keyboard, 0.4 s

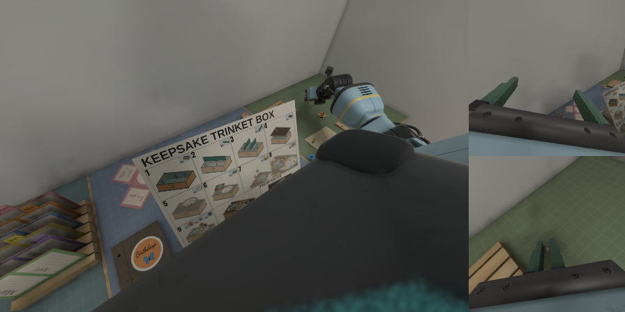R 364 482 718, -6 73 68, 100 0 9, 13. L -492 -16 -121, -9 7 99, 92 39 6, 110. Base. Head -34 53. Camera 535, 0 80 61, 100 0 0

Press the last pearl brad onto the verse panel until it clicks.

R> r18 x13
